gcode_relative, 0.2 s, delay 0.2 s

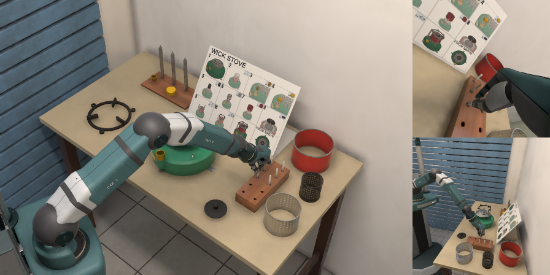R 763 74 94, 6 1 -100, 99 8 6, 0, tips 15 37 125, 16 55 127, 6 43 74. Base. Camera -6 -870 1427, 36 61 -70, 86 -51 0

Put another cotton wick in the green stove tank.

G91 G1 X0.1 Y0.1 Z9.3
M100 (thumb) 0.1 1.8 -0.4
M100 (index) 0.2 -1.1 0.4
M100 (middle) 0.0 0.1 -1.7
